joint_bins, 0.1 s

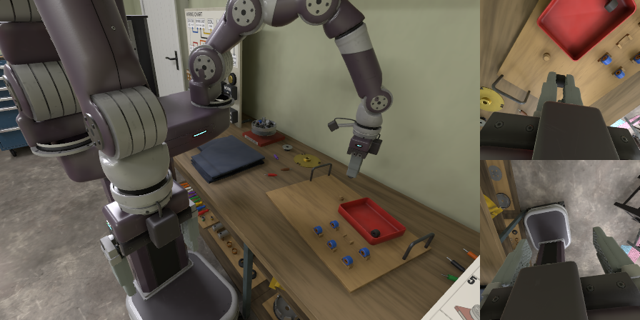R joints -3 14 26 114 0 25 3, 377 -170 236, 0 0 -100, 0 -100 0, 94. L joints 32 40 31 76 -1 34 -22, 431 425 151, -2 0 -100, 16 -99 0, 14. Torso joints 796. Base. Camera 627 -252 555, -61 60 -51, 70 72 1

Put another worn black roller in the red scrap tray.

128 128 128 128 128 128 128 255 120 139 122 116 127 135 123 0 128 128 128 128
